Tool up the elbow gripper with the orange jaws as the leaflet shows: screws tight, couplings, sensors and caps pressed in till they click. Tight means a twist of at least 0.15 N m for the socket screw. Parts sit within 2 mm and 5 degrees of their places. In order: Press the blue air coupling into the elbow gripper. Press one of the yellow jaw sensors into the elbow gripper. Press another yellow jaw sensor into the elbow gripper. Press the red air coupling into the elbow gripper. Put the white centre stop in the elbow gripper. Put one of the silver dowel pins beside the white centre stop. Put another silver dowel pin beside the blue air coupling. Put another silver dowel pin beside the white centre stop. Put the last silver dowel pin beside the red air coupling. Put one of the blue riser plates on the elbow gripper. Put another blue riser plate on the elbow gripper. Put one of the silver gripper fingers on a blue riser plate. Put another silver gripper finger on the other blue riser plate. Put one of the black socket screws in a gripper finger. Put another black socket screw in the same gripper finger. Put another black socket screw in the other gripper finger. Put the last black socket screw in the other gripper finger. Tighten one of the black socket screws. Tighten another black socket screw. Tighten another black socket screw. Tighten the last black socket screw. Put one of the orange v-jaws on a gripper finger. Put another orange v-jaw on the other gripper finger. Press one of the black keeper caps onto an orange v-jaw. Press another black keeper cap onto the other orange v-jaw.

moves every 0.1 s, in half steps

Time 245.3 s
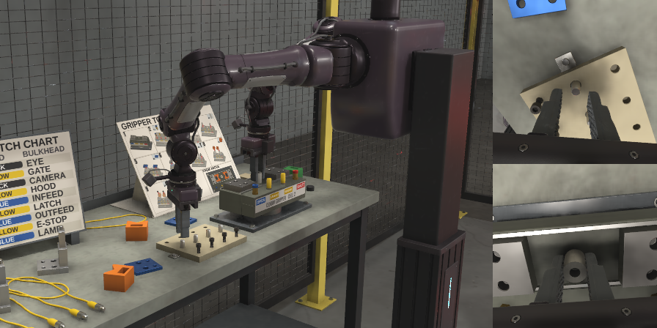C515 R510640742500600500562500579022e565536778 L461654659500600500462500593027e480544600

L502538502
L502532500
L502522500
L502510502
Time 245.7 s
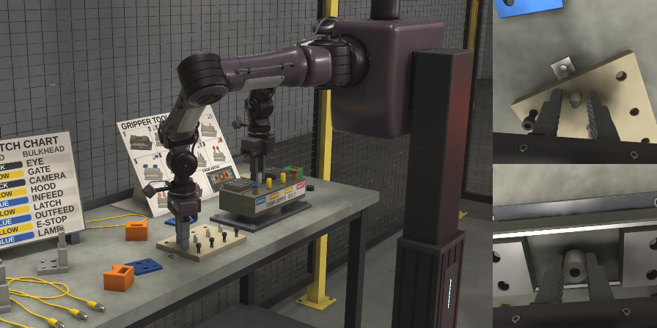C515 R510640742500600500562500579022e565536778 L461661659500600500463500593027e479546602

hold
hold
R504504501500500500516 L502498500500500500472
hold
hold
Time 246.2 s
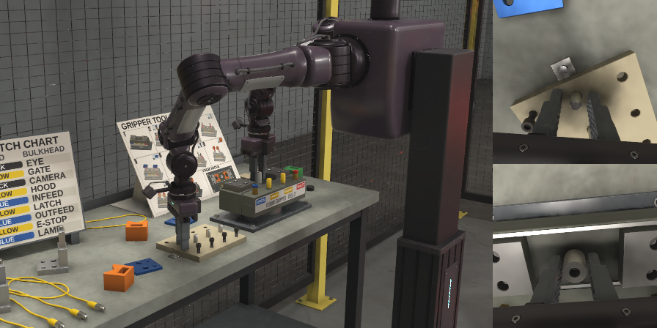C515 R510640742500600500562500579035e565536778 L461661659500600500463500593027e479547603

hold
L502496502
hold
R502498500
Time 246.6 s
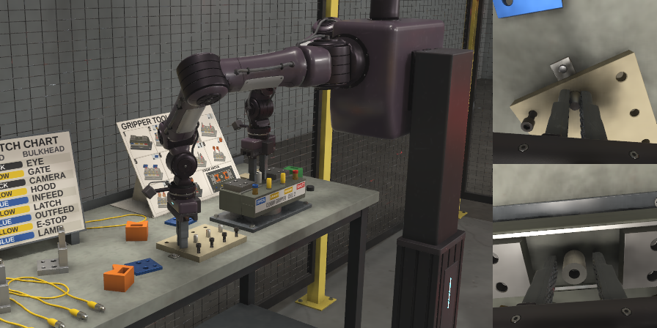C515 R510641742500600500562500579038e565536778 L461661660500600500463500593010e479547603

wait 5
R504498501
hold
R504498501
hold
hold
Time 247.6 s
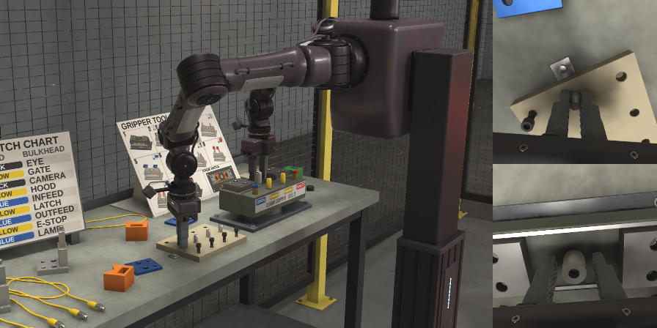C515 R510641742500600500562500579038e565536778 L461661660500600500463500593010e479546603

R504478501 L502478500
R504458501 L505456505500502500500
R506448511500504500500 L515442523500508500500
R512448526500508500500e521466512 L526436546500514500500e490478522
